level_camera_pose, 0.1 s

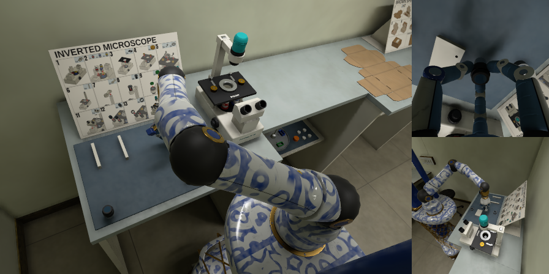R -33 686 527, 0 100 0, -45 0 89, 24, tips 0 -20 145, 17 10 145, -18 10 145. Base. Camera 754, 11 78 62, 99 -14 0
R492672382500600500455500589024t500500500i500500500m500500500 B500500500

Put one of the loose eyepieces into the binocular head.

R493658382497600505455494589010t500513494i484492491m517490490
